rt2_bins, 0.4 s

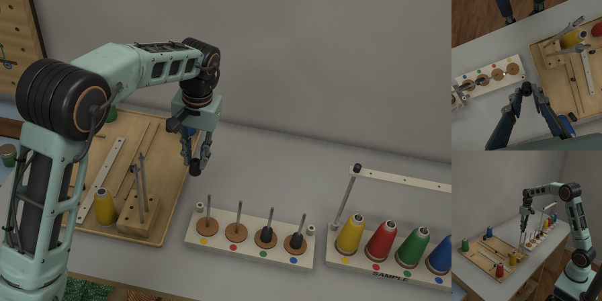R 529 -135 213, -1 0 -100, 9 100 0, 25. Base. Camera -209 -309 1028, 69 10 -72, 20 -98 6

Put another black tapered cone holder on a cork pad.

0 112 67 146 128 128 128 253 128 128 128
